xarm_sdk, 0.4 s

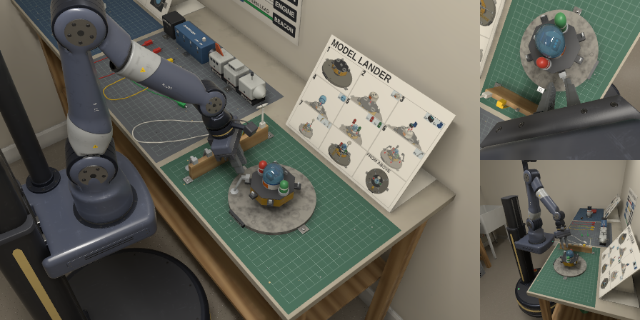R 395 -117 114, 26 -21 -94, -65 -76 -1, 21. Base. Camera -36 -890 1096, 33 59 -74, 87 -49 -1
arm.set_servo_cartesian([395.1, -117.0, 114.1, -179.6, -19.6, -40.6])
arm.set_gripper_position(165)
base.move(0.0, 0.0, 0.0)

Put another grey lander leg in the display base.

arm.set_servo_cartesian([401.2, -28.4, 122.8, -180.1, -18.4, -65.6])
arm.set_gripper_position(204)
base.move(0.2, 0.0, 0.0)
